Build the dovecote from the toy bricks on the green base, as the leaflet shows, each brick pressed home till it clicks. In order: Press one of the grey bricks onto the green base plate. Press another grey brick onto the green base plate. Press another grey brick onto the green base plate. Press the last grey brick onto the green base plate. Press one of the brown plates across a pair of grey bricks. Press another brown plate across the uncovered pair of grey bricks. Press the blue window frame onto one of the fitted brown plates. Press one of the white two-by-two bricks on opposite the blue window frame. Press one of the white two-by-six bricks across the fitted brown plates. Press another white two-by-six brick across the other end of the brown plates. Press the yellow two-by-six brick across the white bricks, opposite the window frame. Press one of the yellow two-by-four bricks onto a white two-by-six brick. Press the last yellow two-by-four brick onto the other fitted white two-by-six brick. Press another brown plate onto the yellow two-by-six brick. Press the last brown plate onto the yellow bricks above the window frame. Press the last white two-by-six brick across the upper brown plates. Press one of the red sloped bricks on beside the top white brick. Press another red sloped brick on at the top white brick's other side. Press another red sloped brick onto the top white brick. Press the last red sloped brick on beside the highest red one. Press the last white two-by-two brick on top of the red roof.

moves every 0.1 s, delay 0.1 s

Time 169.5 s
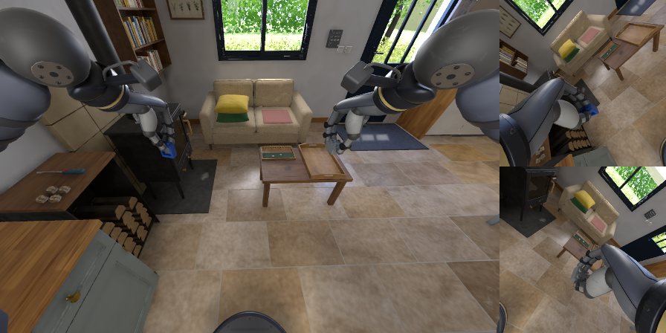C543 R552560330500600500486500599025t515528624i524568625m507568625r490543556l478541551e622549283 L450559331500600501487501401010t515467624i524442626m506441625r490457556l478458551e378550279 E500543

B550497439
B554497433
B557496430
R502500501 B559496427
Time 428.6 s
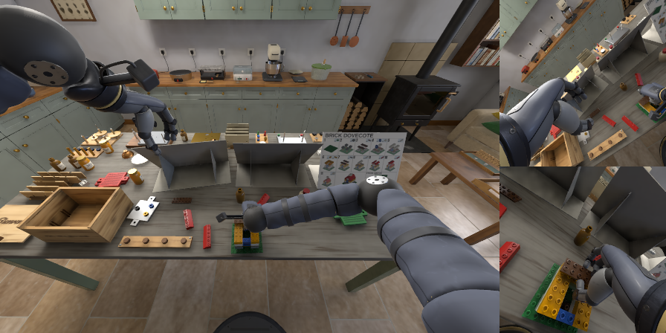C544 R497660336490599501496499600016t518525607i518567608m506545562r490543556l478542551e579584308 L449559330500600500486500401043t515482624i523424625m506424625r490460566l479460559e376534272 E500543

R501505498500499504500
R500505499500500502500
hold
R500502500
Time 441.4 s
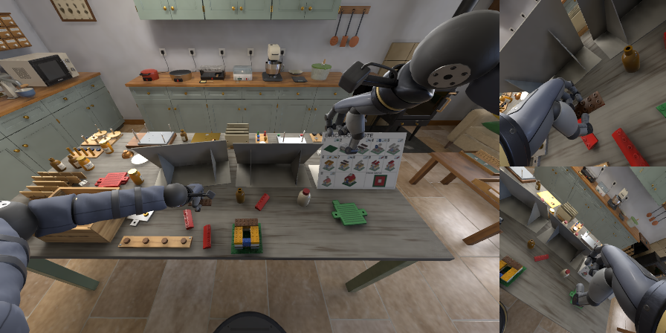C544 R551560330500600500486500599026t516518607i516576607m507543574r490540566l479539559e626533272 L453652348502600500502500400016t518475607i518433608m506455563r490457556l478458551e386577287 E500543

R500500500 L551494466500499499500e524513518
L551496466500499499500e529514520
L552499466499500499500e534518520
L552501466499500499500e539521519
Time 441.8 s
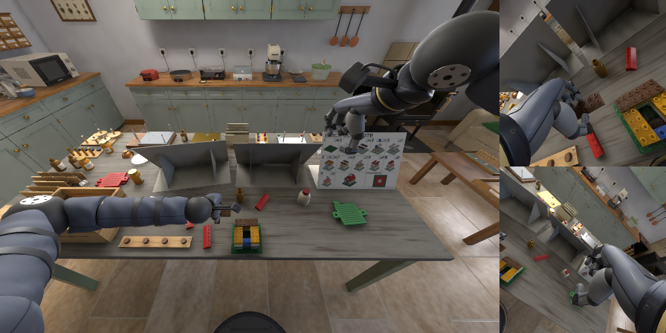C544 R551560330500600500486500599026t516518607i516576607m507543574r490540566l479539559e626533272 L472649335503600501503501400016t518475607i518433608m506455563r490457556l478458551e395582293 E500543

L549505468500500499500e541522516
L543511471500500499500e541521512
L529517481
L515521489
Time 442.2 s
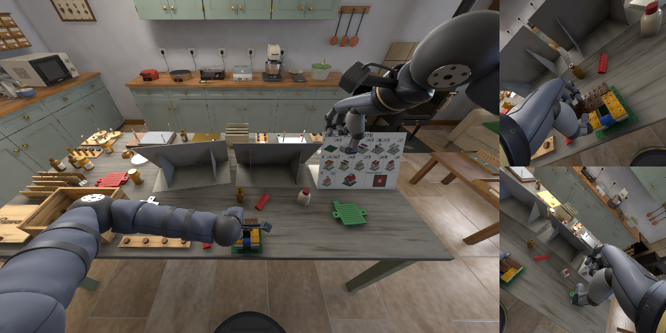C544 R551560330500600500486500599026t516518607i516576607m507543574r490540566l479539559e625533272 L495652321505600500503500400016t518475607i518433608m506455563r490457556l478458551e414592301 E500543

L505515496
L501505499
hold
hold
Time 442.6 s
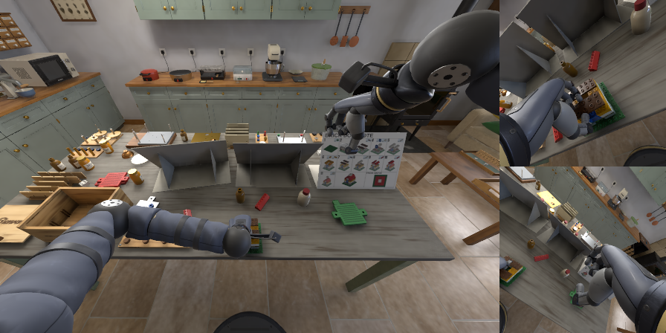C544 R551560330500600500486500599026t516518607i516576607m507543574r490540566l479539559e626533272 L497657319505600500503500400016t518475607i518433608m506455563r490457556l478458551e416595300 E500543

L500504499499501498500
L499507499498502496500
L499510499
L499510500
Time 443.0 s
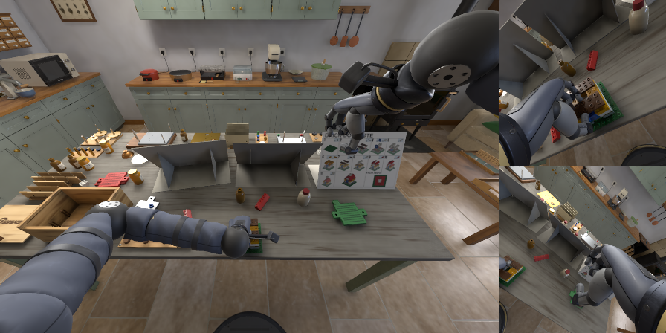C544 R551560330500600500486500599026t516518607i516576607m507543574r490540566l479539559e626533272 L497659319508600498502498400016t518475607i518433608m506455563r490457556l478458551e414596299 E500543

L500509500
L501507500
hold
hold
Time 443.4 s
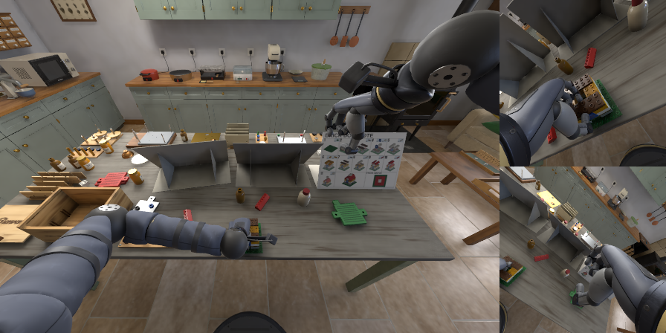C544 R551560330500600500486500599026t516518607i516576607m507543574r490540566l479539559e626533272 L497662319508600498502498400016t518475607i518433608m506455563r490457556l478458551e414597298 E500543

hold
hold
L499505499
L499508499
L499508500
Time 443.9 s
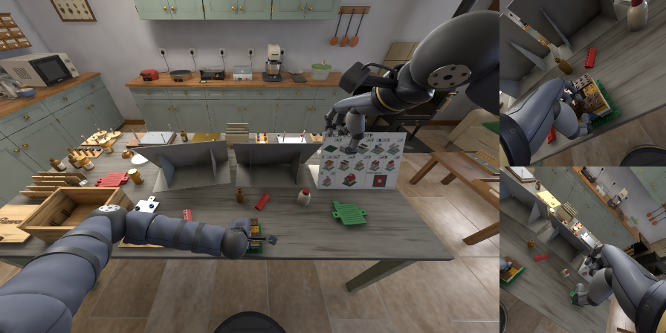C543 R551560330500600500486500599026t516518607i516576607m507543574r490540566l479539559e626533273 L497663319509600499502499400016t518475607i518433608m506455563r490457556l478458551e414598298 E500543

hold
L499503500
L499501500
hold
L500500500
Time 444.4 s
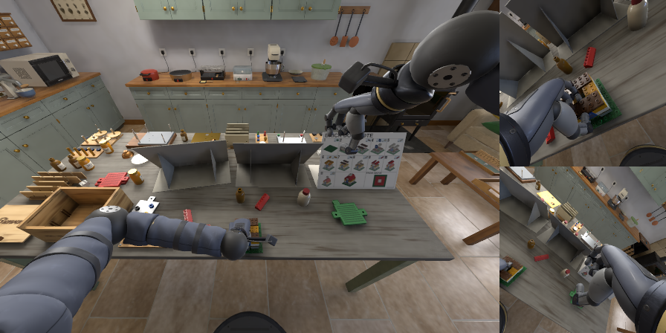C544 R551560330500600500486500599026t516518607i516576607m507543574r490540566l479539559e626533272 L497663319509600498502498400015t518474606i518434607m506455563r490457556l478458551e414598298 E500543

Le501497502
hold
hold
hold
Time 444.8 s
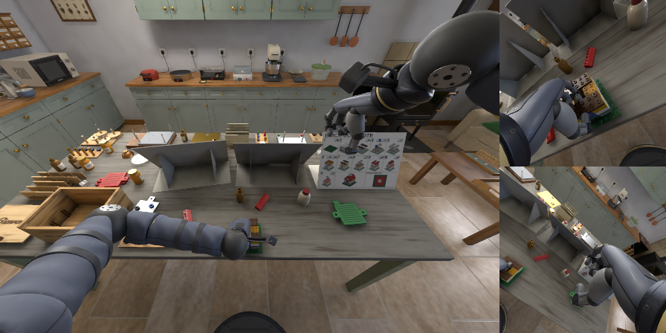C544 R551560330500600500486500599026t516518607i516576607m507543574r490540566l479539559e626533272 L497663319508600498502498400015t518474607i518434607m506455563r490457556l478458551e415597298 E500543

L499500500t500496498i501505498
L499498500t500501500i500501500
Lt500502500i500499500
Lt500503500i500498500
L500498500t499504501i499497500
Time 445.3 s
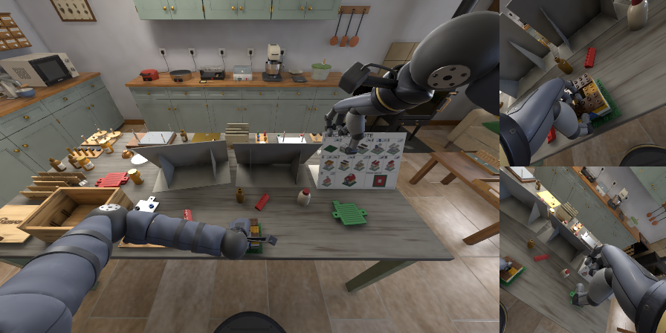C544 R551560330500600500486500599026t516518607i516576607m507543574r490540566l479539559e626533272 L497663319508600498502498400018t518477607i518432608m506455563r490457556l478458551e414597298 E500543

L500496500t498506501i499493500m500501503r500501502l500501501
L500494500t499503500m500501507r500504504l501503503
L500493500500500501500t500494499i500505500m500501511r500503510l501503509
L499494500501500505500t500494499i500505500
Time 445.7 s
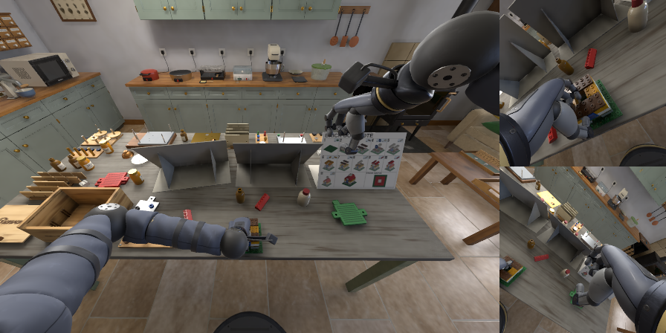C544 R551560330500600500486500599026t516518607i516576607m507543574r490540566l479539559e626533272 L497661319508600498502498400025t516481607i517426608m506456568r490460559l478460553e414597298 E500543

L499496499502500508500t500495499i500505500
Lt501498500i501505500
L500499500500500502500i501505500
Lt501498500i501505500
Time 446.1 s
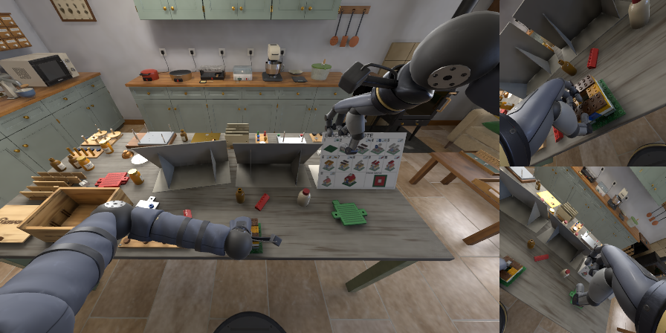C544 R551560330500600500486500599026t516518607i516576607m507543574r490540566l479539559e625533272 L496660319500600500502500400014t517474607i518435608m506457574r490460566l479461560e417596300 E500543

Lt500497500i500505500
Lt500496500i500505500
L501501500t500496500i501505500
L501504500t500496500i501505500
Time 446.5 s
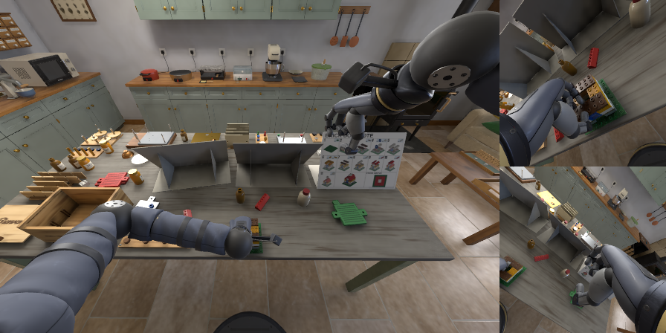C544 R551560330500600500486500599026t516518607i516576607m507543574r490540566l479539559e626533272 L496660319500600500502500400007t518470607i518440608m506457574r490460566l479461560e418596300 E500543

L500507499t500496500i501505500
L500509499t500496500i500505500
L499512498t500497500i500504501
L499515498t500497501i500504501e503504499
